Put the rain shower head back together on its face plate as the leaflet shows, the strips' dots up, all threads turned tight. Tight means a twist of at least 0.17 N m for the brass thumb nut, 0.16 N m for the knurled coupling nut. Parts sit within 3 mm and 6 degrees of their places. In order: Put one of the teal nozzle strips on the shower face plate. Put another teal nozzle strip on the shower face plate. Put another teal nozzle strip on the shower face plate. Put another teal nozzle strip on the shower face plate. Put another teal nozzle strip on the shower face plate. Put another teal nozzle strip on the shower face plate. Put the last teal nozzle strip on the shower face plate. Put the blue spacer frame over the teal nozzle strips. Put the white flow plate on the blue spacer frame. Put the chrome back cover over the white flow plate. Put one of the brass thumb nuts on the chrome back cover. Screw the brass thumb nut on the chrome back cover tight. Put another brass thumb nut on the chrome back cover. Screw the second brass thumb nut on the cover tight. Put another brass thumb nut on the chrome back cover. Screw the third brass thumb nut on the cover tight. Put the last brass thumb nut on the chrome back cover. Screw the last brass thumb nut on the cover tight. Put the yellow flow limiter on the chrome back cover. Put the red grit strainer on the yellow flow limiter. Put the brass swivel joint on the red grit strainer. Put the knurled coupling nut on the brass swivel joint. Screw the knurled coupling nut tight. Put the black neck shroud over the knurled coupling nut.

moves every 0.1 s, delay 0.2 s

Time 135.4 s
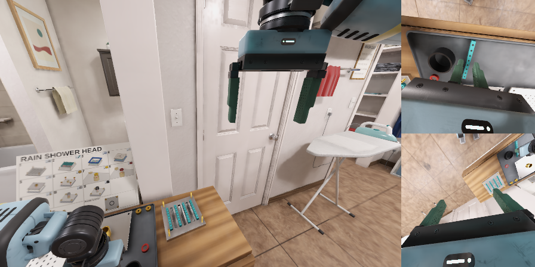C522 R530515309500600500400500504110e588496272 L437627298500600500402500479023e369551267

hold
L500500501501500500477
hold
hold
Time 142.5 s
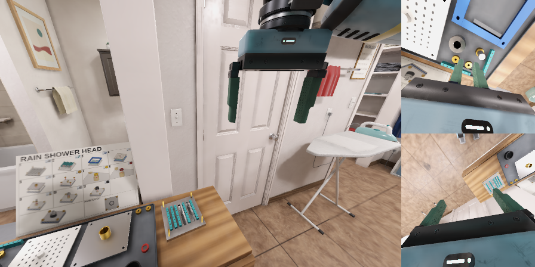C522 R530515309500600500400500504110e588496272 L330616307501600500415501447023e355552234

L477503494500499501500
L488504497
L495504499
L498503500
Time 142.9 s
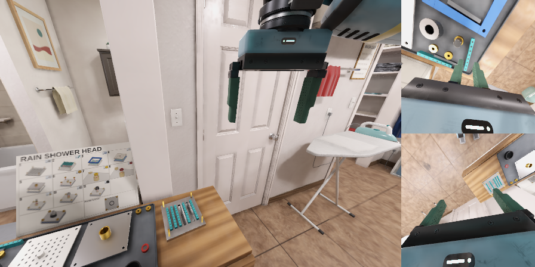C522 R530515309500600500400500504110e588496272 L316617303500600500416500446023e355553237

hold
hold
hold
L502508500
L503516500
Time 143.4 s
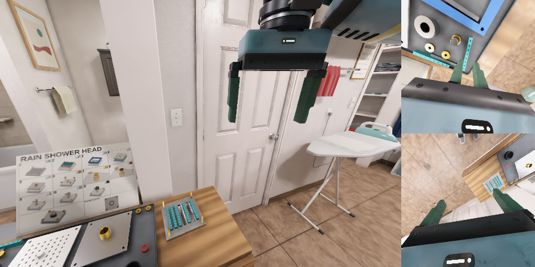C522 R530515309500600500400500504110e588496272 L315618303500600500416500446023e356553237

L503520501
L502519501
L501515500
L501511500
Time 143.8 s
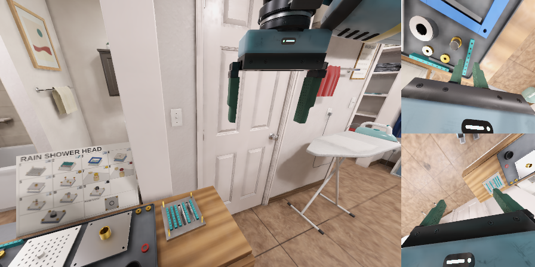C522 R530515309500600500400500504110e588496272 L316624303500600500416500446023e356554238

L500506500
hold
hold
L500500500500500500477
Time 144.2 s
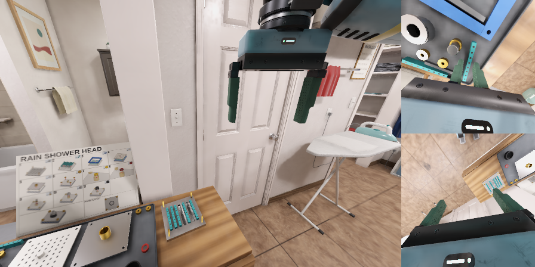C522 R530515309500600500400500504110e588496272 L317629303500600500416500446023e356555239

hold
hold
hold
hold
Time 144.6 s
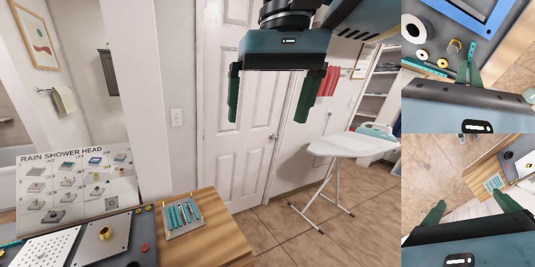C522 R530515309500600500400500504110e588496272 L317629303500600500416500446008e356555239

hold
L500490500
L502479501
L509468503500501500500
L519464505
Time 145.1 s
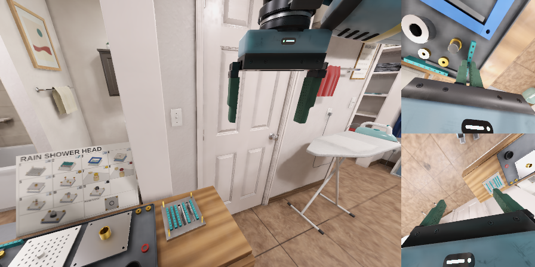C522 R530515309500600500400500504110e588496272 L317626303500600500416500445008e356555239

L537475511500501500500
L553491516500502500500
L561499519
L561500519500502499500
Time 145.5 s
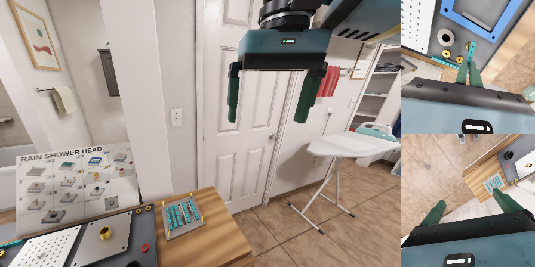C522 R530515309500600500400500504110e588496272 L325614306499600500415500447008e355553234

L562501519
L562501519500502499500
L561501519500502499500e505498523
L561500519500502499500e507497526
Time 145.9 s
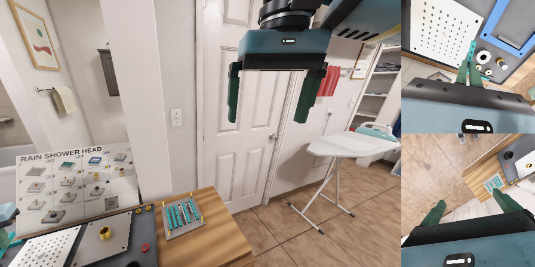C522 R530515309500600500400500504110e588496272 L352614313499600500414499449008e355553236

L561500519500502499500e509496529
L561501518500502499500
L561500518500502499500
L561501518500502500500
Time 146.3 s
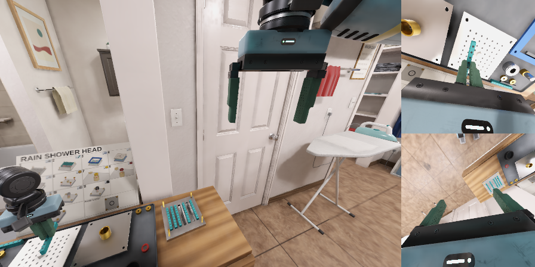C522 R530515309500600500400500504110e588496272 L379614321500600500413499452008e358552247

L561500519500502500500e521498539
L561500519500502499500e524497539
L561500518500502499500e528498539
L561500518500502500500e532499539
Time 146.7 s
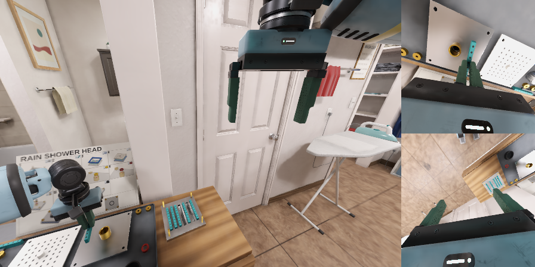C522 R530515309500600500400500504110e588496272 L409614330500600499411499454008e366551263

L561500518501502500500e536500538
L561500518501502500500e539501536
L560499519501502499500e543500534
L560501518500502499500e546502532
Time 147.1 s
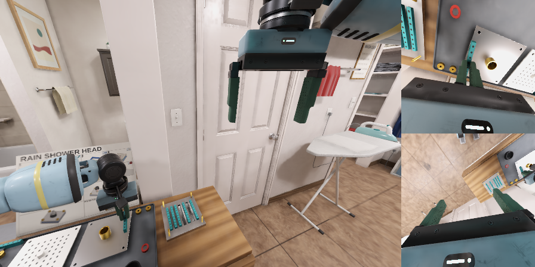C522 R530515309500600500400500504110e588496272 L432614336500600499410499457008e380551280

L561500519500502500500e550501529
L559501518500502500500e552502525
L554499516501502500500
L546500513501502500500
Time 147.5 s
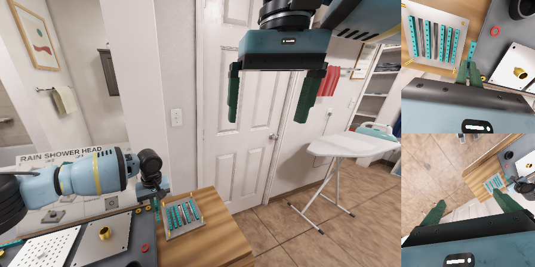C522 R530515309500600500400500504110e588496272 L462614345500600499408499460008e400551294

L533503510
L521504507
L511505504
L504505502
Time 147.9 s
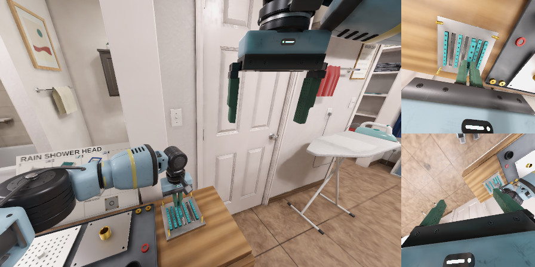C522 R530515309500600500400500504110e587496272 L479615350500600499408499462008e419553301

hold
L500501500
hold
hold
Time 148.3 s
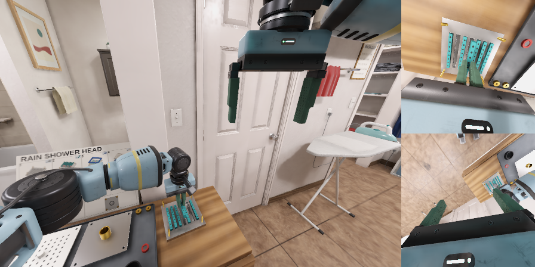C522 R530515309500600500400500504110e588496272 L482616351500600500408500462008e423554301

L500508500
L500515500
L499520500
L500519501
L500516500e501505500
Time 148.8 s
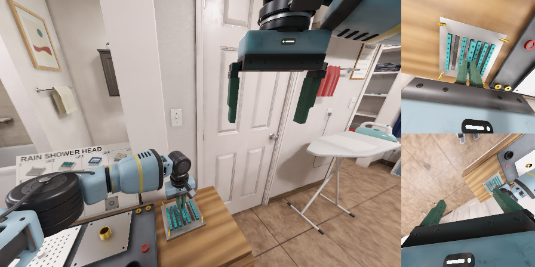C522 R530515309500600500400500504110e588496272 L482620351500600500408500462008e423556301

L500510500
L500506500
L500504500
L500504500
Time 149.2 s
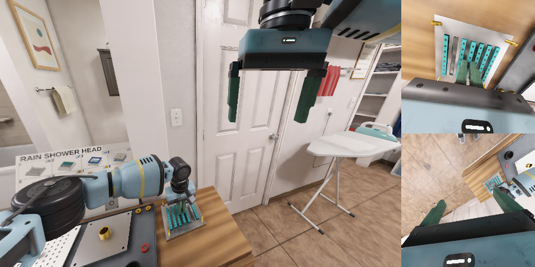C522 R530515309500600500400500504110e587496272 L482626351500600500408500462008e424558301

hold
hold
hold
L500500500500501500510
L500500500500501499506
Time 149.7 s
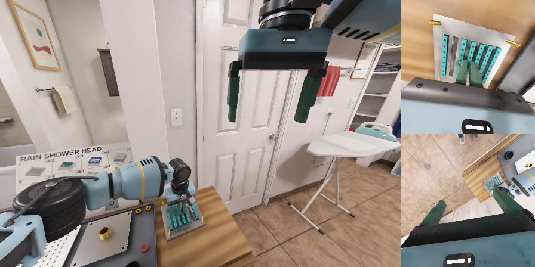C522 R530515309500600500400500504110e588496272 L482628351500600500408500462008e424559301

hold
hold
hold
hold
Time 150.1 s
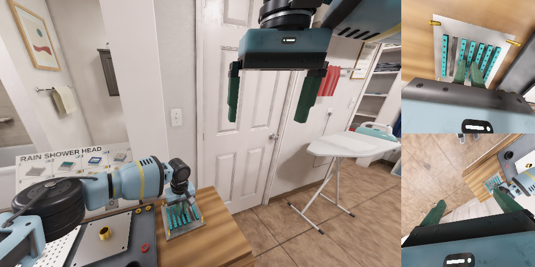C522 R530515309500600500400500504110e588496272 L481628351501600500407501462014e424559301

L500489500
L497479499500500500540
L482475496500500500540
L464478492500500501540
L449486490500500500540e454488487
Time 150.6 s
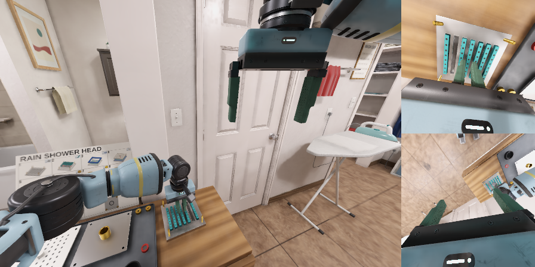C522 R530515309500600500400500504110e587496272 L481623351501600500407501463018e422557301

L441495489499500500540e449492481
L436500487499500500540e449497477
L436500487499500500534e451499473
L437499487500501500500e455498471
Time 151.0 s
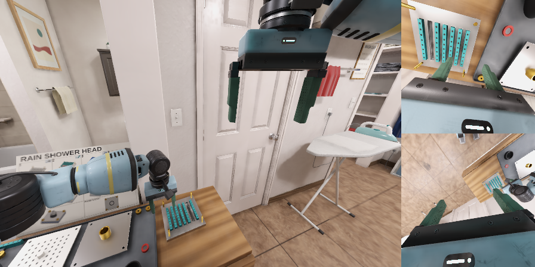C522 R530515309500600500400500504110e588496272 L461617347500600500407500463075e404553296

L437500486e458499469
L436499487e462499468
L436499487e466499467
L437499487e470499467
